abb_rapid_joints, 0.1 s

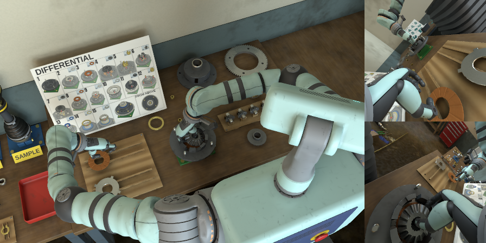R joints 75 20 -81 84 96 -70 8, 405 68 76, 0 -30 -95, 1 95 -30, 10, tips 13 24 104, 13 55 104, 6 38 53. L joints 44 58 -51 57 147 -88 -75, 475 366 40, 0 -9 -100, 0 100 -9, 18, tips 14 -18 91, 14 -61 92, 5 -36 62. Torso joints 301. Base. Camera -156 301 1180, 49 -18 -85, -37 -93 -1
T_ROB_R: MoveAbsJ [74.9,20.0,-80.5,84.3,96.3,-70.2,8.4], vmax, fine, tool0;
T_ROB_R: g_MoveTo 9.9;
T_ROB_R: Set_thumb [13.4,23.6,103.7];
T_ROB_R: Set_index [13.3,54.6,104.1];
T_ROB_R: Set_middle [5.6,37.7,53.4];
T_ROB_L: MoveAbsJ [43.7,58.5,-50.6,56.6,147.0,-88.2,-75.5], vmax, fine, tool0;
T_ROB_L: g_MoveTo 18.0;
T_ROB_L: Set_thumb [13.6,-17.8,90.8];
T_ROB_L: Set_index [13.9,-60.5,91.7];
T_ROB_L: Set_middle [5.5,-36.2,61.9];
Set_torso [300.8];
Set_base [0.0,0.0,0.0];

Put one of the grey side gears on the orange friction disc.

T_ROB_R: MoveAbsJ [75.0,19.9,-80.5,84.2,96.3,-70.2,8.4], vmax, fine, tool0;
T_ROB_R: g_MoveTo 22.5;
T_ROB_R: Set_thumb [13.5,16.9,104.6];
T_ROB_R: Set_index [12.8,67.1,105.1];
T_ROB_R: Set_middle [5.6,37.7,58.5];
T_ROB_L: MoveAbsJ [43.7,58.4,-50.5,56.3,147.1,-88.3,-75.6], vmax, fine, tool0;
T_ROB_L: g_MoveTo 18.4;
T_ROB_L: Set_thumb [13.5,-17.5,90.8];
T_ROB_L: Set_index [13.8,-60.6,91.7];
T_ROB_L: Set_middle [5.5,-36.2,61.5];
Set_base [0.0,-0.2,0.0];
